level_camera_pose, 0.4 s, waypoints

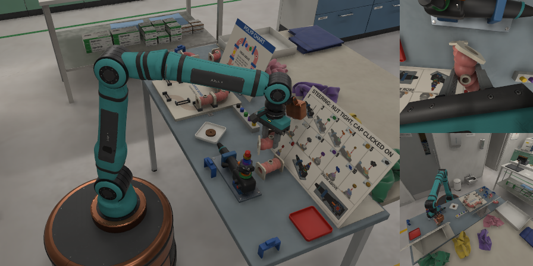R 248 866 1014, 0 100 -1, -65 1 76, 39. Base. Camera 1848, 0 63 78, 100 0 0
R562717504500600499435501576039 B500500500

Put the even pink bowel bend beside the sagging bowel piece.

R550715543500600500407500537029
